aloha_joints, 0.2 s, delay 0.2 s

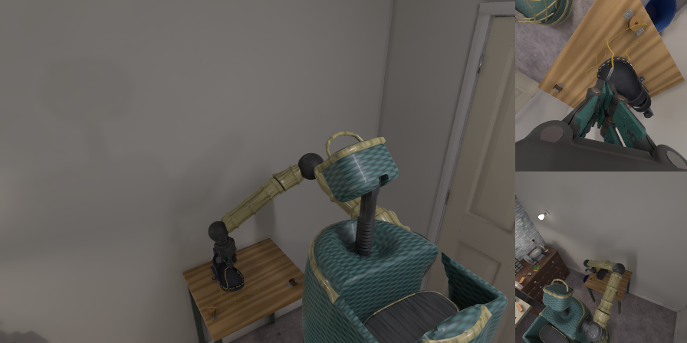R joints 105 -1 63 96 94 76 151, 653 199 270, 17 -23 -96, 85 53 2, 1. Torso joints 794. Camera -470 522 1313, 82 -35 -45, -42 -91 -5
[1.840, -0.022, 1.107, 1.668, 1.643, 1.334, 2.641, 0.01, 0.794]

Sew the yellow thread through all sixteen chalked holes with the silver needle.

[1.635, 0.029, 1.159, 1.497, 1.667, 1.124, 2.774, 0.00, 0.797]
